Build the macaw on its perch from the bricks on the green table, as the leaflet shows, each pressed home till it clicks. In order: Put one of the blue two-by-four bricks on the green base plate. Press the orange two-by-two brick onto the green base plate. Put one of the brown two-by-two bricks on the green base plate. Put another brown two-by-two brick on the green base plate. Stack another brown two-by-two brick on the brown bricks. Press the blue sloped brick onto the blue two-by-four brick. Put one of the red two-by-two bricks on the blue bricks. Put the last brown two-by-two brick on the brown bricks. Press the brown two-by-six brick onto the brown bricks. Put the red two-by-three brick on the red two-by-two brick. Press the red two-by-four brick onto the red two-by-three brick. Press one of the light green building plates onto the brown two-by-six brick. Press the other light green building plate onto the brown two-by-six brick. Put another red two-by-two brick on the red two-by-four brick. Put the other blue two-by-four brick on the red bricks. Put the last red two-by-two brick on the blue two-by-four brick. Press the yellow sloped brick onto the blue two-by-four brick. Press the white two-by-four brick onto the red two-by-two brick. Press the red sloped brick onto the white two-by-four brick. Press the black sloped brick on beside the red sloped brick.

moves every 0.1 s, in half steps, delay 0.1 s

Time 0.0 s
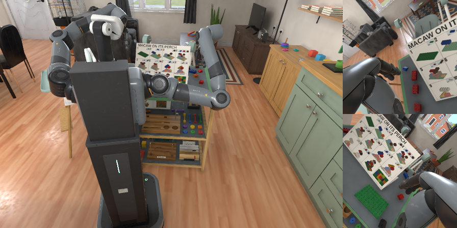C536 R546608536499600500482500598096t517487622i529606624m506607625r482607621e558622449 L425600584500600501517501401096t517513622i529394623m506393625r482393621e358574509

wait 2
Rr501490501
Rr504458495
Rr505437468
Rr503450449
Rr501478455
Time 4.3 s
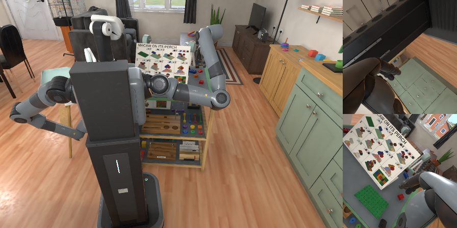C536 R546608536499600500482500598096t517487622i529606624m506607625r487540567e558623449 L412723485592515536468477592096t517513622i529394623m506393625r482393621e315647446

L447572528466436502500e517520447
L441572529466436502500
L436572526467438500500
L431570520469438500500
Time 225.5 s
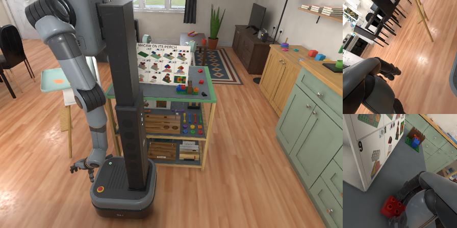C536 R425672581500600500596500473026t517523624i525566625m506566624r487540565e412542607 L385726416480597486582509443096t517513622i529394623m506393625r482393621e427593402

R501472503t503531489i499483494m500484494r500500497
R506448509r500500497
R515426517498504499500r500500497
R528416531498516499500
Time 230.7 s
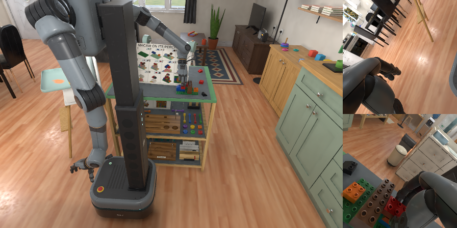C536 R524660567500600501497501400025t517523624i525565625m506565624r486543556e455555582 L385726416480597487582509443096t517513622i529394623m506393625r482393621e427593402

R499520502
R499522502
R499520502
hold
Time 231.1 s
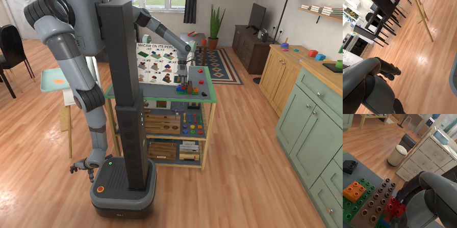C536 R524661567501600501497501400025t517523623i525565625m506565624r486543556e455556580 L385726416480597487582509443096t517513622i529394623m506393625r482393621e427593402

hold
R499510502
R498502503
R499502502
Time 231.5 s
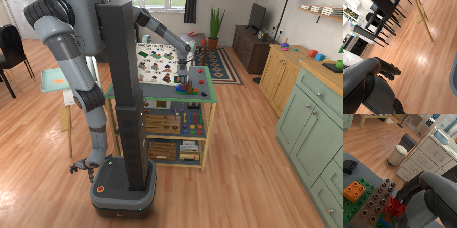C536 R524661567501600501497501400025t517523623i525565625m506565624r486543556e455556581 L385726416480597487582509443096t517513622i529394623m506393625r482393621e427593402

R499502502
hold
hold
Rt502525493i499488496m500489496
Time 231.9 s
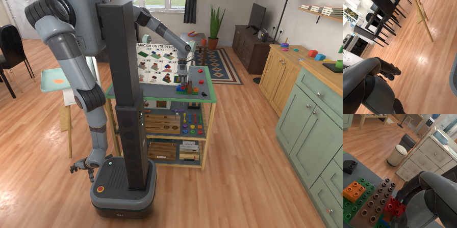C536 R524661567500600501497501400025t517523623i525565625m506565624r486543556e455555581 L385726416480597487582509443096t517513622i529394623m506393625r482393621e427593401

Rt501509499i500496499m500496499
Rt500499500i500501500m500501500
Rt500499500i500501500m500501500
Rt500499500i500502500m500502500
Rt500498500i500502500m500502500
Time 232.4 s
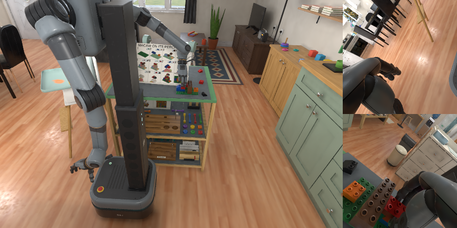C536 R524661567500600501497501400030t517521624i525567625m506567625r486543556e455555581 L385726416480597487582509443096t517513622i529394623m506393625r482393621e427593402

Rt500495500i501506500m500506500r500499502
Rt500491500i501512500m500511500r500499505
Rt500488500i501515500m500515500r500499505
Rt500486500i502516500m500517500r500499505
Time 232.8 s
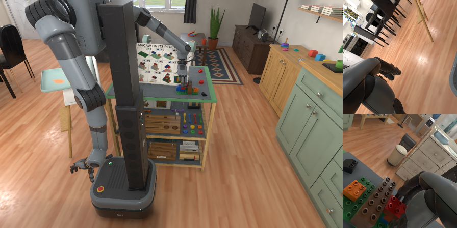C536 R524661567500600501498501400045t517515624i526577625m506576625r487542560e455556581 L385726416480597486582509443096t517513622i529394623m506393625r482393621e427593402

Rt500484500i502516500m500517500r500499505
Rt500486500i501515500m500516500r500499504
Rt500490500i501510500r500499503
hold
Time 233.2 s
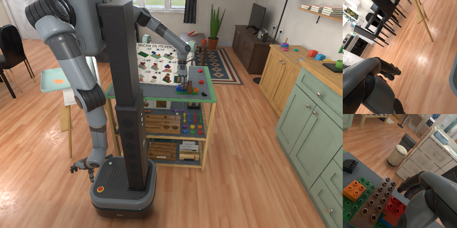C536 R524661567500600501498501400086t517496624i528598625m506598625r487541565e455556581 L385726416480597487582509443096t517513622i529394623m506393625r482393621e427593402

R500498500
R500488500
R499472502
R492446505e479460541
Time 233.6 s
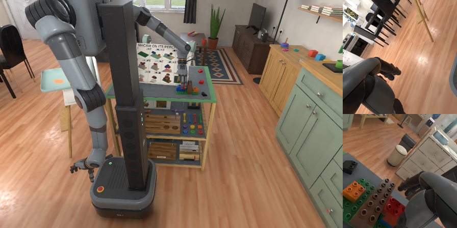C536 R524659567500600501498501400090t517493624i528600625m506600625r487540566e455555582 L385726416480597487582509443096t517513622i529394623m506393625r482393621e427593402

R483424508
R468408518
R454400525
R445398531497500501500e430428555
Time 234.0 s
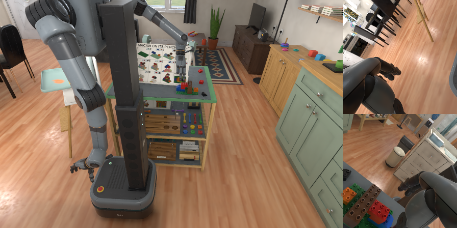C536 R520642570501600502498502400091t517493624i528600625m506600625r487540566e448542593 L385726416480597486582509443096t517513622i529394623m506393625r482393621e427593402

R438400534e421434547
R430414541e420434537
R419426546
R410442550
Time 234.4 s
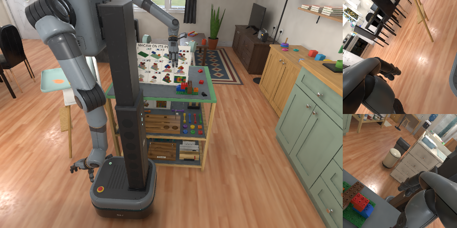C536 R505622577501600501498501400091t517493624i528600625m506600625r487540566e432526603 L385726416480597486582509443096t517513622i529394623m506393625r482393621e427593402

R405454554
R401460556
R400460558
R400460558
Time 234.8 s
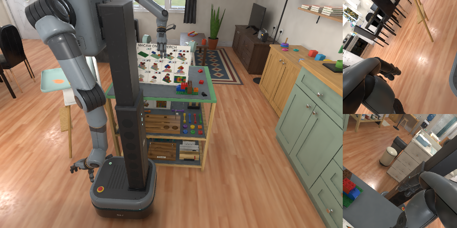C536 R485612589501600501497501400091t517493624i528600625m506600625r487540566e414511605 L385726416480597486582509443096t517513622i529394623m506393625r482393621e427593402

R401458556
R408456553
R415456548497500501500
R430458541
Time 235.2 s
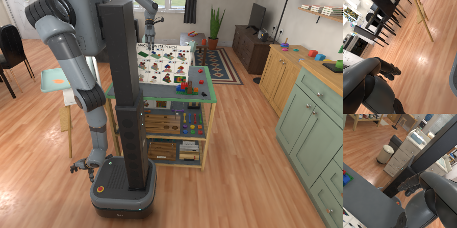C536 R464603600501600501497501400091t517493624i528600625m506600625r487540566e400499601 L385726416480597486582509443096t517513622i529394623m506393625r482393621e427593402

R445466534499500502500
R465476523
R480486513
R491494506
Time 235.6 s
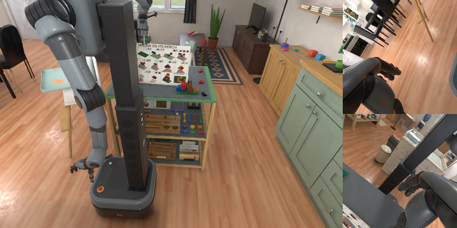C536 R454596606501600500497500400091t517493624i528600625m506600625r487540566e392493597 L385726416480597486582509443096t517513622i529394623m506393625r482393621e427593402

hold
hold
hold
B496500500
B484500500
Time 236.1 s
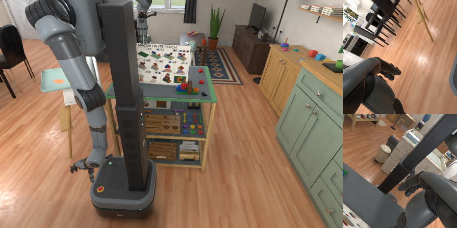C536 R453596607500600500497500400091t517493624i528600625m506600625r487540566e392493597 L385726416480597487582509443096t517513622i529394623m506393625r482393621e427593402

B469500500
B456500501
B448500501
B448500501
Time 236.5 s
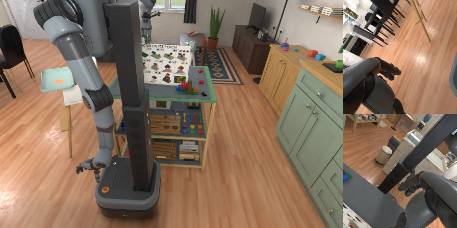C536 R463595606501600500497500400091t517493624i528600625m506600625r487540566e403493596 L396726415481597486582508443096t517513622i529394623m506393625r482393621e439593401

B454500501
B466500501
B481500500
hold
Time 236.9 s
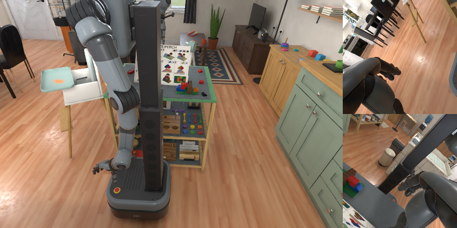C536 R486596605500600500497500400091t517493624i528600625m506600625r487540566e423493595 L417725414480597486582509444096t517513622i529394623m506393625r482393621e458593400

hold
hold
hold
hold
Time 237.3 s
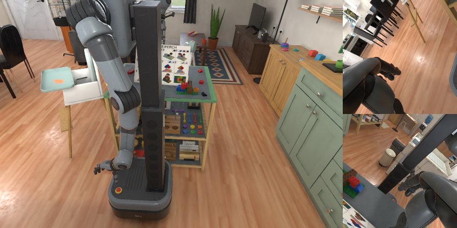C536 R485596605500600500498500400091t517493624i528600625m506600625r487540566e424493595 L417726414480597486582509444096t517513622i529394623m506393625r482393621e460593400

hold
hold
hold
hold
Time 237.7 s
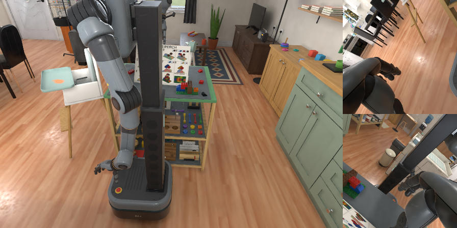C536 R486596605500600500497500400091t517493624i528600625m506600625r487540566e424493595 L418726414480597486582509444096t517513622i529394623m506393625r482393621e460593400

hold
Re506496499
Re515488495
Re523482493
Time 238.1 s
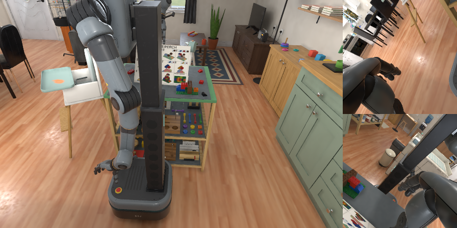C536 R485596605500600500497500400091t517493624i528600625m506600625r487540566e425492595 L418726414480597486582509444096t517513622i529394623m506393625r482393621e460593400

Re526482493
Re524484492
R499500502e525484490
Re528484489
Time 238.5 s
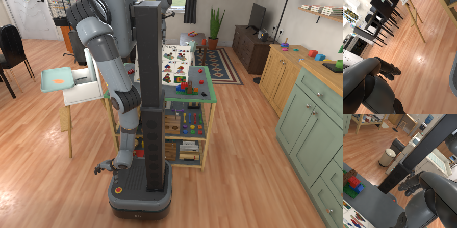C536 R485596605500600500497500400091t517493624i528600625m506600625r487540566e430489594 L418726414480597487582509444096t517513622i529394623m506393625r482393621e459593400

Re528484489
Re529484488
R500498500e531486489
Re532486487
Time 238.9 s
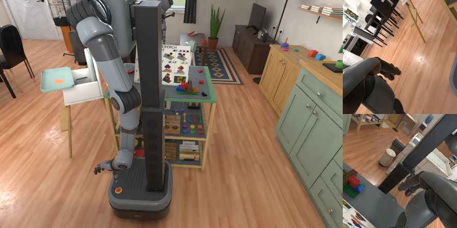C536 R485596605500600500497500400091t517493624i528600625m506600625r487540566e436485591 L418726414480597486582509444096t517513622i529394623m506393625r482393621e460593400

Re533488485
R500500500500498500500e534490484
Re527492486
hold
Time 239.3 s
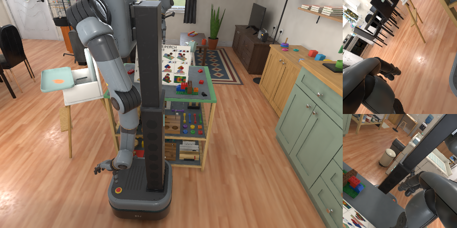C536 R485596605500600500498500400091t517493624i528600625m506600625r487540566e443483588 L418726414480597486582509444096t517513622i529394623m506393625r482393621e460593400

hold
hold
R498500503
R495500511500498500500
